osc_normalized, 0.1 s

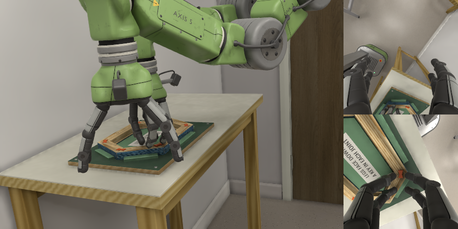R 366 289 52, 0 0 -100, -86 51 0, 17, tips 18 -16 147, 18 17 147, -18 16 147, -18 -16 146. L 269 529 110, 0 0 -100, 87 49 0, 126, tips 19 74 146, 18 -74 146, -18 -74 146, -18 74 146. Base. Camera -62 1024 326, 44 -86 -25, -90 -43 -9

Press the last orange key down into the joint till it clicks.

[-0.024, 0.017, 0.001, 0.000, 0.000, 0.000, 0.72, 0.000, 0.000, 0.000, 0.000, 0.000, 0.000, 0.000, 0.000, 0.000, 0.000, 0.000, 0.000, 0.000, 0.000, 0.000, 0.000, 0.000, 0.000, -1.00, 0.000, 0.000, 0.000, 0.000, 0.000, 0.000, 0.000, 0.000, 0.000, 0.000, 0.000, 0.000, 0.000, 0.000, 0.000]
